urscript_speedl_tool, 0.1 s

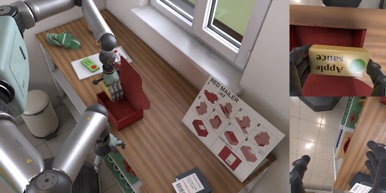R -145 976 513, 5 100 7, 55 -9 83, 118, tips 0 -68 145, 23 67 147, 0 67 147, -23 67 147. L -174 1043 929, -1 100 0, -55 -1 83, 106, tips 0 65 145, 23 -59 146, 0 -59 146, -23 -59 146. Base. Camera 1176, 0 76 65, 100 0 0

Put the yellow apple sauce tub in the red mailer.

speedl(in_tool([-0.001, -0.003, 0.000, 0.00, 0.00, 0.00]), a=5) # right
rq_move(18) # right
set_thumb([0.000, 0.000, 0.000]) # right
set_index([0.000, 0.000, 0.000]) # right
set_middle([0.000, 0.000, 0.000]) # right
set_ring([0.000, 0.000, 0.000]) # right
speedl(in_tool([-0.033, -0.153, 0.033, 0.00, 0.00, 0.00]), a=5) # left
rq_move(70) # left
set_thumb([0.000, 0.000, 0.000]) # left
set_index([0.000, 0.000, 0.000]) # left
set_middle([0.000, 0.000, 0.000]) # left
set_ring([0.000, 0.000, 0.000]) # left
set_base([0.000, 0.000, 0.00])
